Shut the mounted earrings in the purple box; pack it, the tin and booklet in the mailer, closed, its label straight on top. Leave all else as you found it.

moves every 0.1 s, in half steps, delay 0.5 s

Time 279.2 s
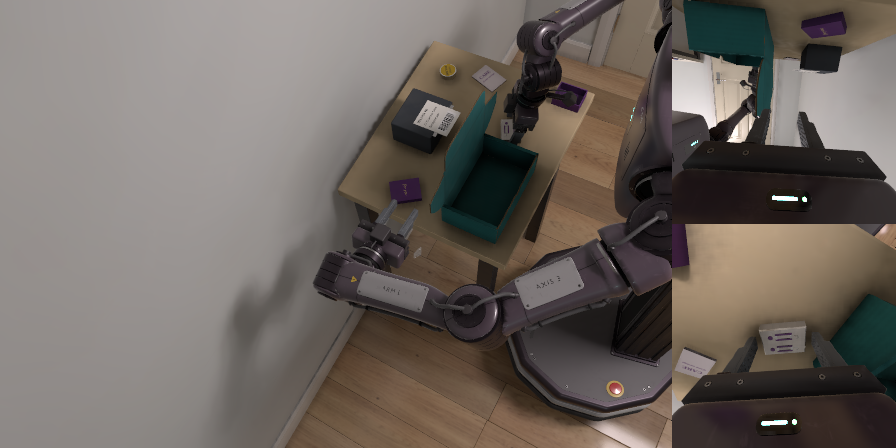C562 R558833474479598502490500401078e631757518 L492795406551517584414500552039e521746328

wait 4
R504498499
hold
hold
R502496499
R502480499
R503464501500496500500e488482510
R506458505500482500500e493464519
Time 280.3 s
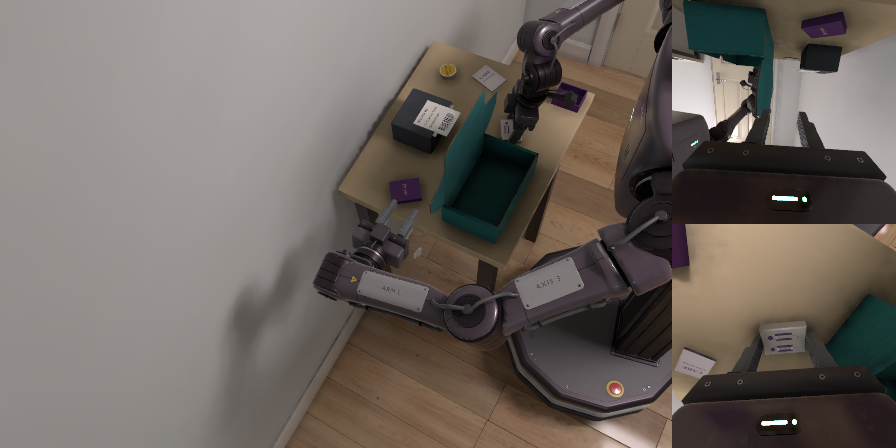C562 R558833474479598502490500401062e631757518 L492795406551517584414500552039e521746328

R511462507500468500500e504458520
R519468515500456500500e522456518
R527472521500450500500
R543476531500450500500
R555478542498450501500
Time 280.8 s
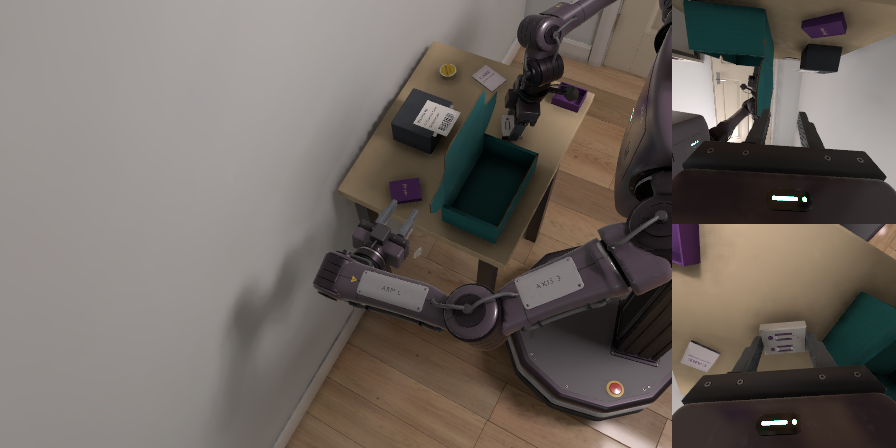C562 R558828474479598501493500400062e630755519 L492795406551517584414500552039e521746328

R566476551498448501500
R575478554500448500500
R582486550500450500500
R586494540500450500500
R584506526500454500500
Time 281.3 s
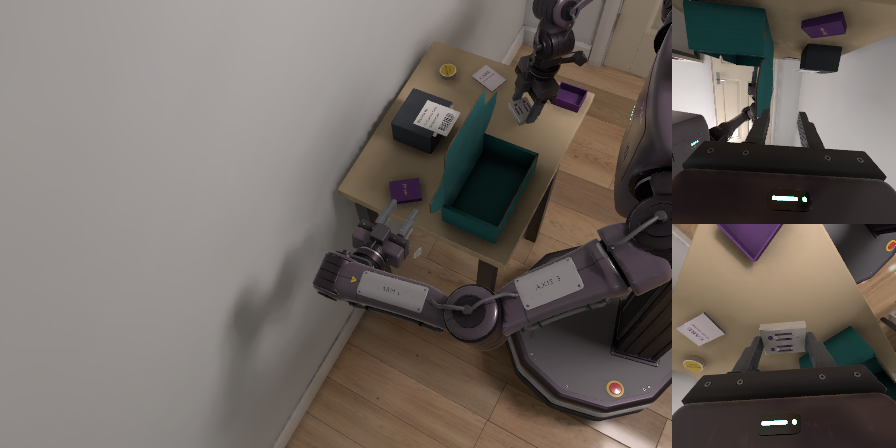C562 R568820482481598491540500409062e642733525 L492795406551517584414500552039e521746328

R575520512500462500500
R550532506500476500500 L504498499
R523536501500488500500
R508522500
R504506499
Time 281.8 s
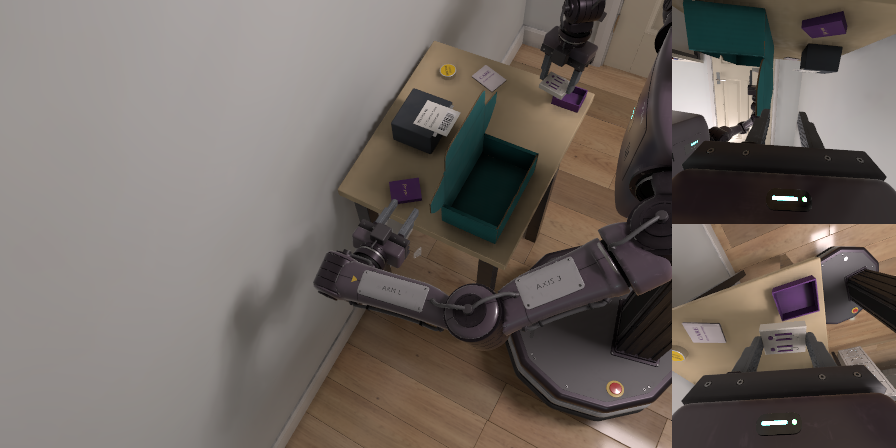C562 R590817494487598483578499437062e653700520 L492795407551517584414500552039e521746328

hold
hold
hold
R499508498
R497518497501498502500
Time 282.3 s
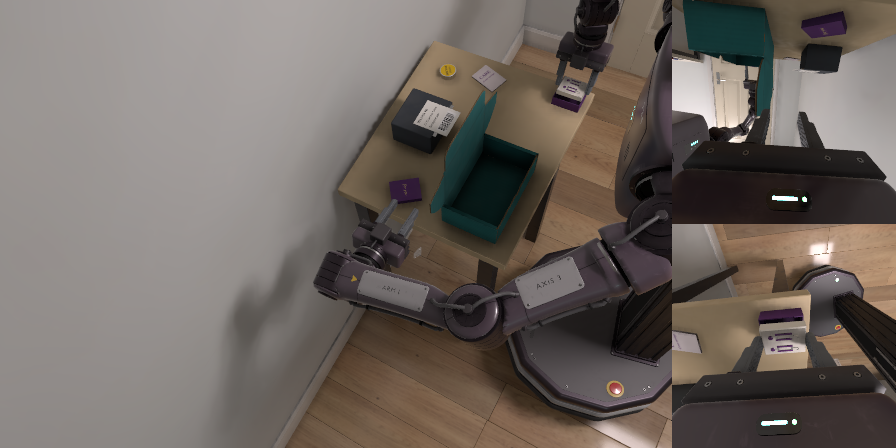C562 R596824494489598481585499447062e653700520 L492795407551517584414500552039e521746328

R497520499
R499518498
R504510499502500499500
hold
hold
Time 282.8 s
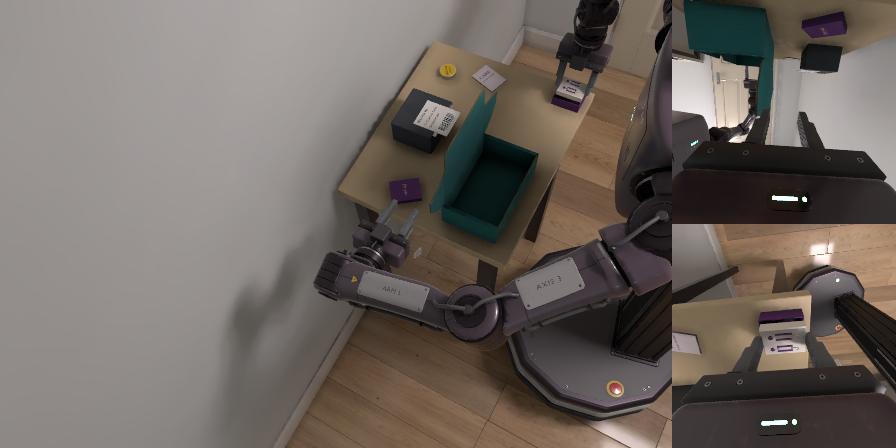C562 R596826494489598482585500448062e652702521 L492795406551517584414500552039e521746328

R501498497
hold
hold
hold
R499498498
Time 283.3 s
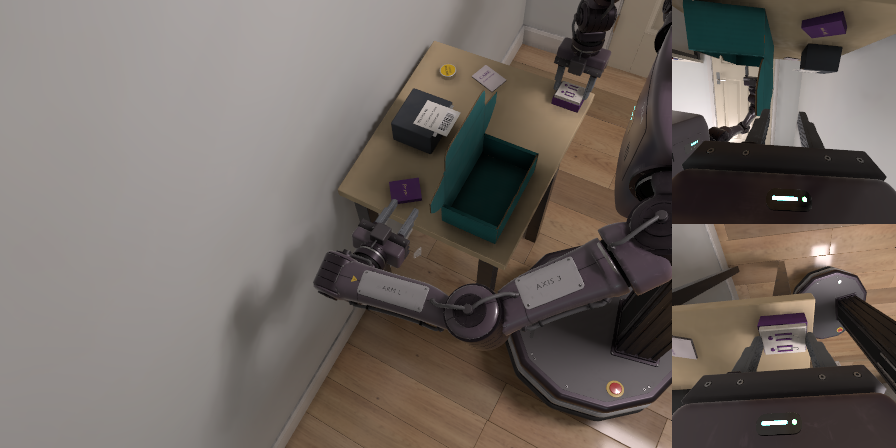C562 R596829494489598482585500448062e652704522 L492795407551517584414500552039e521746328

hold
hold
hold
R502498499500500500510
R502498499500500500508
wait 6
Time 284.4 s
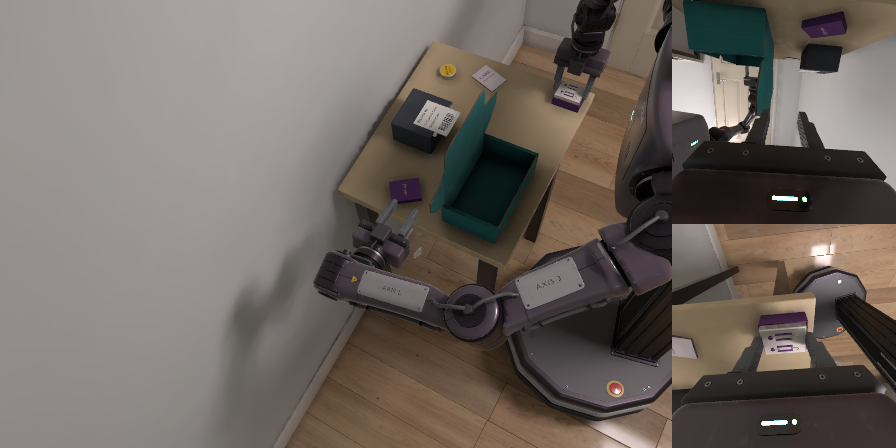C562 R595828494489598482585500448062e652704522 L492795407551517584414500552039e521746328

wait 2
R497478497500500500521
R486456496500498500500
R459444496502494499500
R429440493504490499500
R412440492504488499500
R410444494504490499500
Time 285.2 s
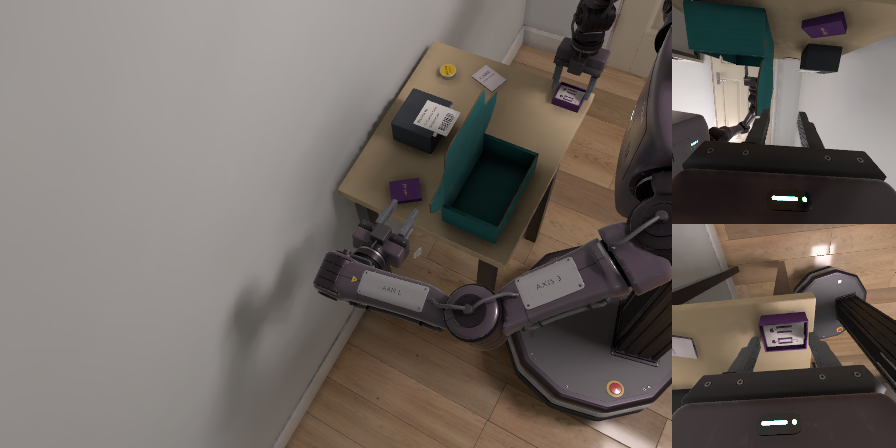C562 R595827494489598482585500448070e652703521 L492795407551517584414500552039e521746328

R434460497502492499500
R461474497502494499500
R475480495502496499500
R475482495502496499500
R474484496502496499500e463540503
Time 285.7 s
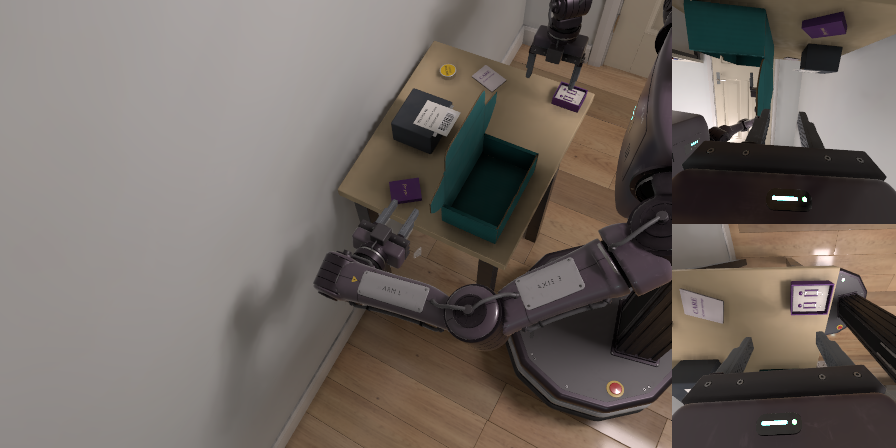C562 R576811493491598484589501455091e648717524 L492795406551517584414500552039e521746328

R472482498e462510506
R472482496502496499500e458498507
R471482494502494499500e456490507
R471482494503494501500e460486506
R470482497503494501500e458484505
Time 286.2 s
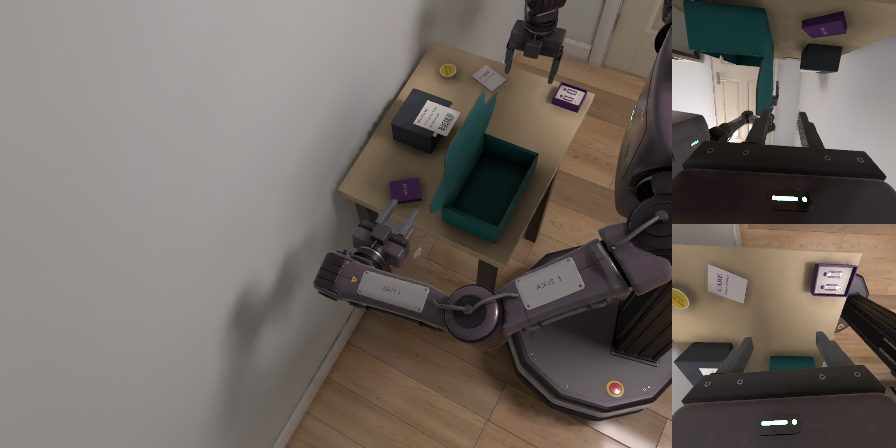C562 R566805492492599485591501459091e641731526 L492795406551517584414500552039e521746328

R470482497502494499500e453480504
R470480497502494499500e457480503
R460480492504490501500e446480500
R434476483506480500500e406470495
R411474475510470497500e377454482 Le499496503
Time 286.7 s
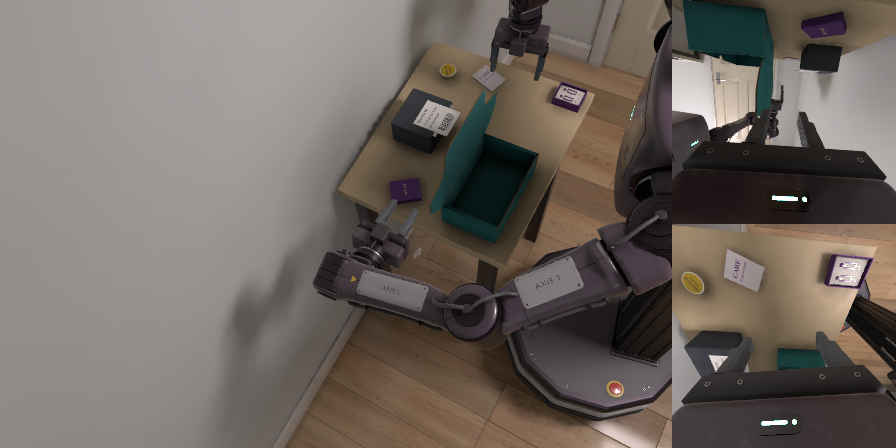C562 R559801492493599486593501463091e632728527 L492795406551517584414500552039e521746328

R403484463511466496500e368448467
R406498452512468498500e371446450
R416518438510476499500e384454442
R430534430506484500500e393462431
R439546425503490501500e404478427
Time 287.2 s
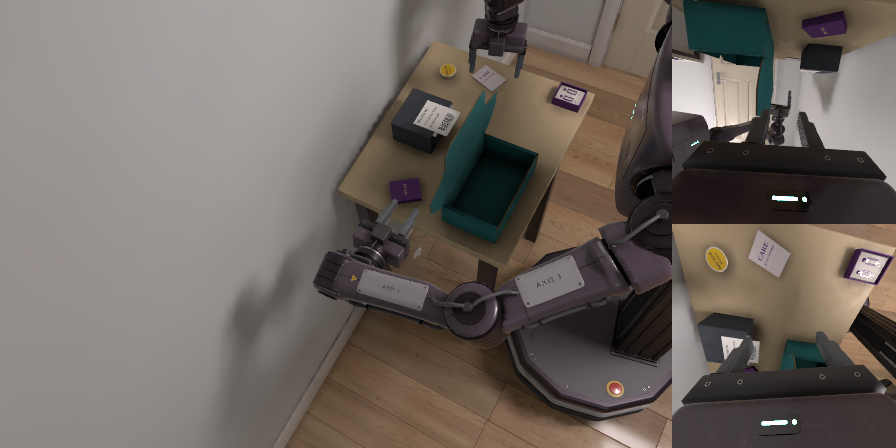C562 R542795489497599490598501480091e610719526 L492795407551518584414500552039e521746328

R442550422503494501500e412506427
R444554421501496502500e421528426
R444554421501496502500
R446554420500496500500
R446554420500494500500
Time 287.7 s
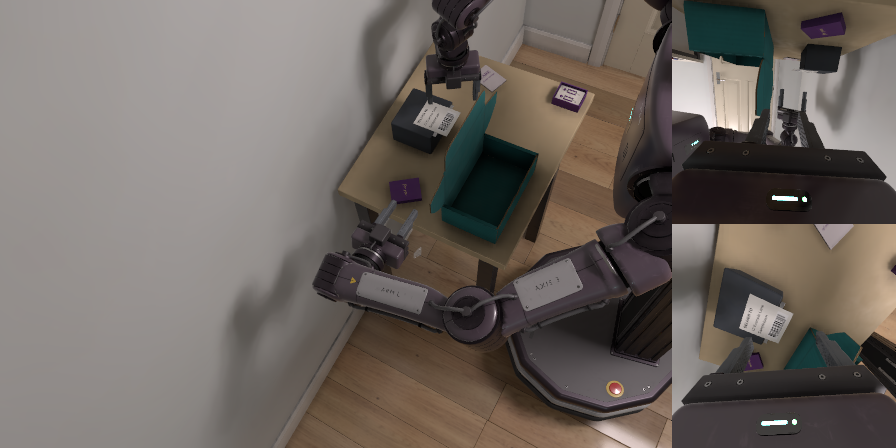C562 R520800474500600497600500500091e584708513 L492795406551517584414500552039e521746327

R447552422
R451548429503496501500
R462536445
R474524464501498502500
R491510486
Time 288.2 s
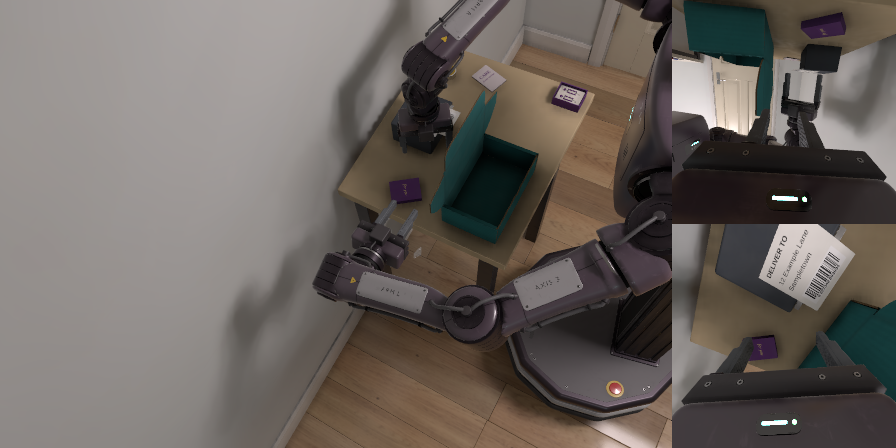C562 R504815452501600499600499504091e563714492 L492795406551517584414500552039e521746328

hold
hold
hold
hold
hold
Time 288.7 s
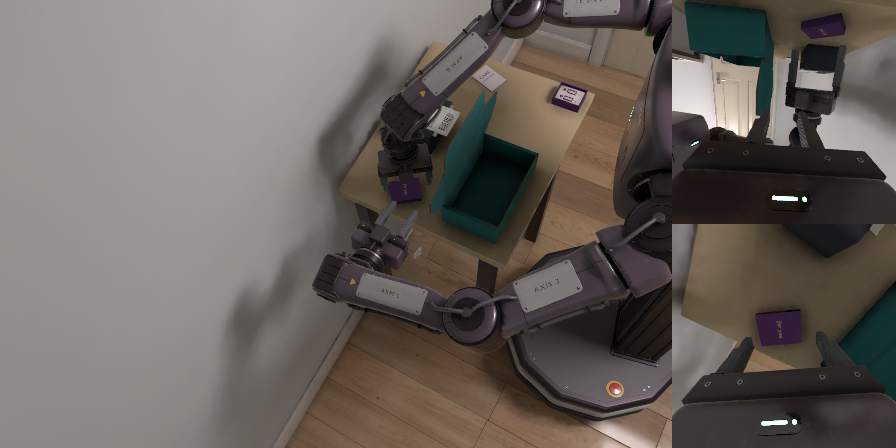C562 R492826437501600500600499507091e553724468 L492795406551517584414500552039e521746328

hold
R507498502
hold
hold
hold
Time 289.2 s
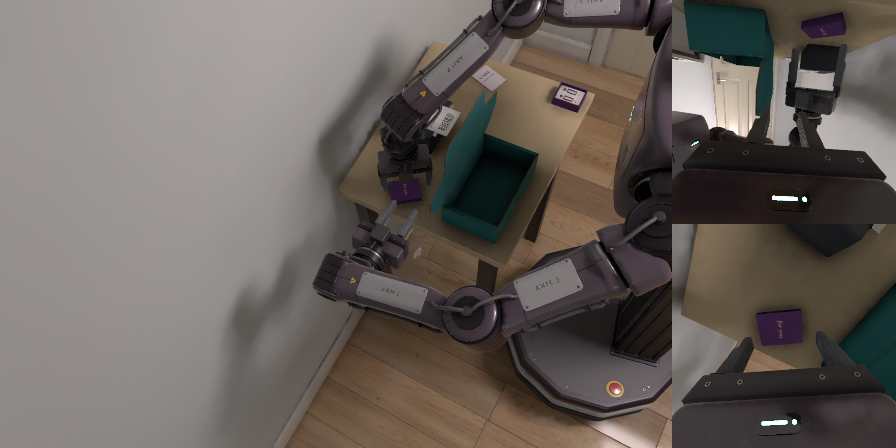C562 R492826437500600500600500507091e553725468 L492795406551517584415500552039e521746328

R499512504
R495524506
R495530504
R497530503
R501528502
